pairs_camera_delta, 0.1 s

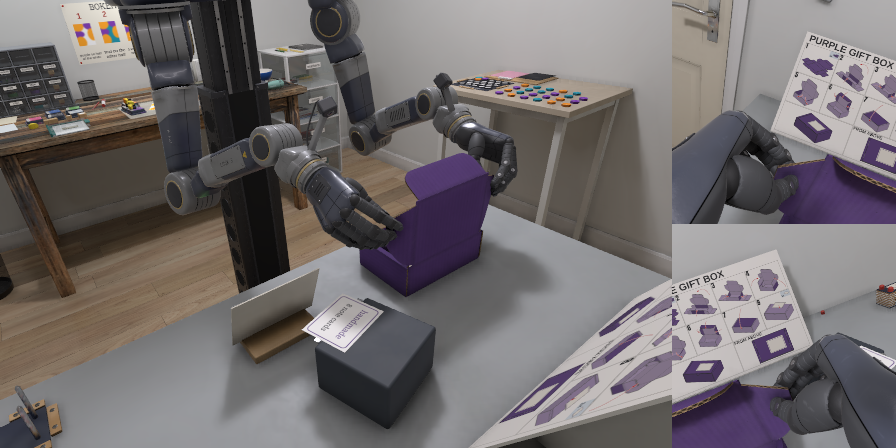R 84 2 645, 84 49 21, 1 38 -92, 0, tips 15 40 124, 20 54 125, 3 55 126, -14 51 122, -28 52 110. L 275 -73 758, -18 90 -40, -93 -1 38, 0, tips 15 -38 123, 20 -52 124, 4 -52 125, -13 -51 122, -28 -51 109. Base. Camera 473, -5 -87 -50

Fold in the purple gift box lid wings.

R: position x=+2 y=-4 z=+10 rotation rx=-1.7 ry=+9.0 rz=+0.6 thumb thumb_x=+1 thumb_y=+11 thumb_z=-4 index index_x=+0 index_y=-5 index_z=-2 middle middle_x=+1 middle_y=-4 middle_z=-2 ring ring_x=+1 ring_y=-3 ring_z=-1 little little_x=+0 little_y=+0 little_z=+0 | L: position x=-11 y=+0 z=+3 rotation rx=-4.3 ry=-6.5 rz=-4.3 thumb thumb_x=+1 thumb_y=-11 thumb_z=-4 index index_x=+0 index_y=+5 index_z=-2 middle middle_x=+0 middle_y=+3 middle_z=-1 ring ring_x=+1 ring_y=+5 ring_z=-2 little little_x=+0 little_y=+0 little_z=+0 | base forward=+0 left=+0 turn_left=+0.0
